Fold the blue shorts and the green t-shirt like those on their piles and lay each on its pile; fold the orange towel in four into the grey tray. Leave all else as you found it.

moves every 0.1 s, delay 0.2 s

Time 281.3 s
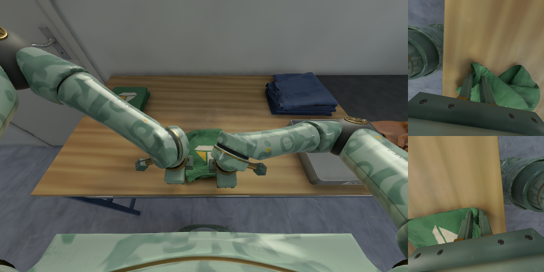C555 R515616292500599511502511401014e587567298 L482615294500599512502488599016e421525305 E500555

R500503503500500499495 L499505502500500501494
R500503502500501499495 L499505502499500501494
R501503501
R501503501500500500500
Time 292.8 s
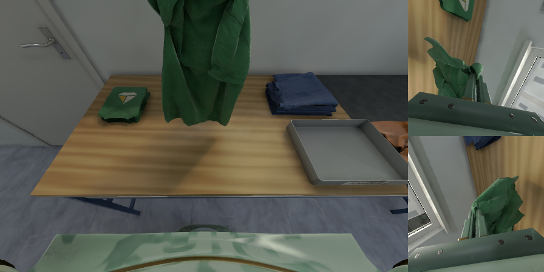C555 R516508332499571571501571429004e585491291 L480508334499571571502429571005e412476273 E500555

B475500500
B463500500
B453500500
B444500500
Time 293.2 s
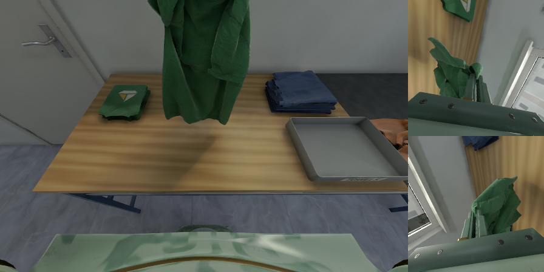C555 R516508332499571570501570429004e585491290 L480508334499571570502430571005e412476272 E500555

B438500500
B435500499
B435500499
B437499500
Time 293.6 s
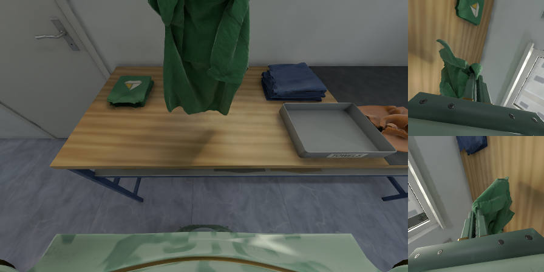C555 R516508332499571571501571429004e585491291 L480508334499571570502430571005e412476273 E500555

B443499500
B450500500
B459500500
B470500500
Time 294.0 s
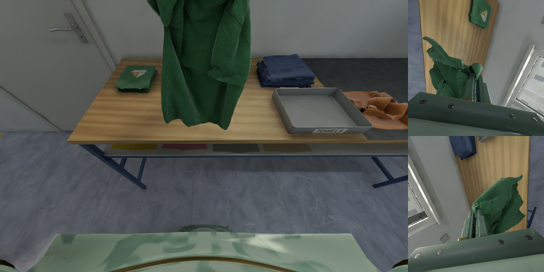C555 R516507332499571571501571429004e585491292 L480508334499571571502429571005e412476274 E500555

B482500500
hold
hold
hold
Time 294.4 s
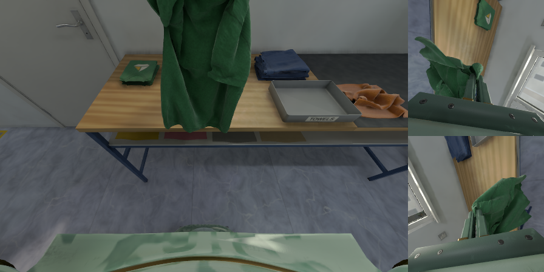C555 R516507332499571571501571429004e585491292 L480508334499571571502429571005e412476274 E500555

hold
hold
hold
hold
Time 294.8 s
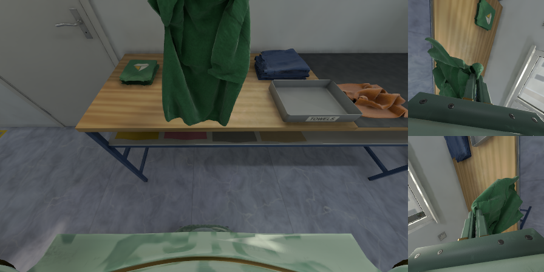C555 R516508332499571571501571429004e585491291 L480508334499571570502430571005e412476273 E500555

hold
R500502499 L500502499
R500514498496500500500 L500514497496500500500
R500528497492500500500 L500528497492500500500
